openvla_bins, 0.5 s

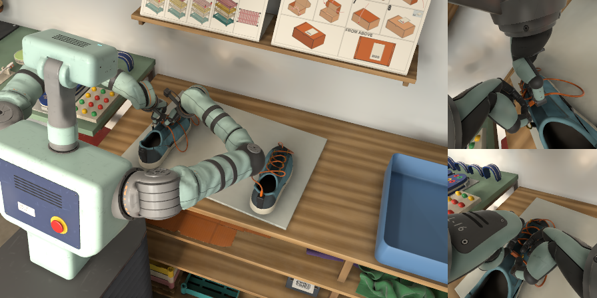R -200 -84 1527, -69 63 35, 19 -31 93, 5, tips 15 27 90, 15 52 92, 5 37 62. L -223 -96 1530, -14 70 70, -38 62 -69, 0, tips 15 -32 91, 16 -43 92, 6 -37 53. Base. Camera 1123, 5 -72 -70

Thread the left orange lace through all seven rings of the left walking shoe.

123 131 131 128 128 128 12 128 129 128 129 126 127 128 128 128 128 128 128 128 128 128 0 128 128 128 128 128 128 128 128 128 128 128 128
